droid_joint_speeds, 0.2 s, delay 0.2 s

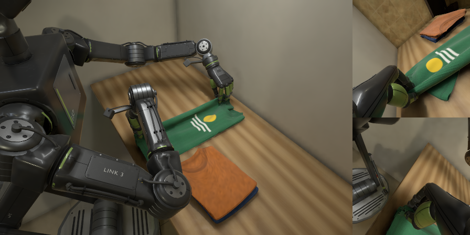R joints 61 16 -79 121 71 -80 -12, 252 50 37, 7 -18 -98, -35 92 -20, 0, tips 16 33 123, 22 47 125, 4 45 124, -12 47 121, -27 49 109. L joints 56 31 -43 62 91 -69 -58, 601 168 37, 7 -18 -98, -34 92 -20, 0, tips 15 -35 125, 21 -50 126, 3 -49 125, -12 -47 122, -28 -49 110. Torso joints 368. Base. Camera 306 -563 661, 11 73 -68, 98 -18 -5

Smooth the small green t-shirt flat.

[0.00, -0.18, -0.08, -0.10, -0.08, -0.05, 0.10, 1.00, 0.000, 0.000, 0.000, 0.000, 0.000, 0.000, 0.000, 0.000, 0.000, 0.000, 0.000, 0.000, 0.000, 0.000, 0.000, -0.09, 0.08, 0.07, 0.02, 0.07, -0.02, -0.11, 1.00, 0.000, 0.000, 0.000, 0.000, 0.000, 0.000, 0.000, 0.000, 0.000, 0.000, 0.000, 0.000, 0.000, 0.000, 0.000, 0.000, 0.000, 0.000, 0.00]
